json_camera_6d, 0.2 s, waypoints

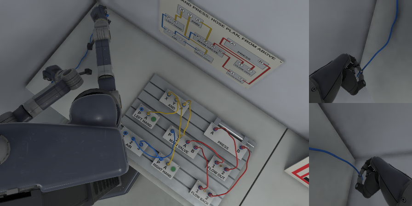R -239 -424 1301, 34 -34 88, -69 -72 -1, 2, tips 18 34 106, 19 57 108, 6 45 63, -10 43 56, -22 42 51. L -467 -99 1236, -44 45 77, 55 82 -17, 2, tips 18 -34 106, 19 -57 108, 6 -45 63, -10 -43 56, -22 -42 51. Base. Camera 1237, 0 -20 -98
{"right": {"position": [-0.239, -0.424, 1.301], "rotation": [-0.633, 0.606, 0.482, -0.694, -0.720, -0.006], "gripper": 0.002, "thumb": [0.018, 0.034, 0.106], "index": [0.019, 0.057, 0.108], "middle": [0.006, 0.045, 0.063], "ring": [-0.010, 0.043, 0.056], "little": [-0.022, 0.042, 0.051]}, "left": {"position": [-0.467, -0.099, 1.236], "rotation": [0.711, -0.347, 0.611, 0.545, 0.821, -0.167], "gripper": 0.002, "thumb": [0.018, -0.034, 0.106], "index": [0.019, -0.057, 0.108], "middle": [0.006, -0.045, 0.063], "ring": [-0.010, -0.043, 0.056], "little": [-0.022, -0.042, 0.051]}, "base": [0.000, 0.000, 0.000]}

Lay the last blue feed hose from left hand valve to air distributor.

{"right": {"position": [-0.247, -0.425, 1.269], "rotation": [-0.746, 0.513, 0.424, -0.603, -0.791, -0.104], "gripper": 0.000, "thumb": [0.019, 0.038, 0.104], "index": [0.019, 0.053, 0.106], "middle": [0.007, 0.044, 0.063], "ring": [-0.010, 0.042, 0.057], "little": [-0.021, 0.042, 0.052]}, "left": {"position": [-0.465, -0.103, 1.205], "rotation": [0.753, -0.334, 0.567, 0.515, 0.835, -0.192], "gripper": 0.000, "thumb": [0.018, -0.040, 0.103], "index": [0.019, -0.052, 0.106], "middle": [0.006, -0.044, 0.063], "ring": [-0.010, -0.043, 0.056], "little": [-0.021, -0.041, 0.051]}, "base": [0.000, 0.000, 0.000]}
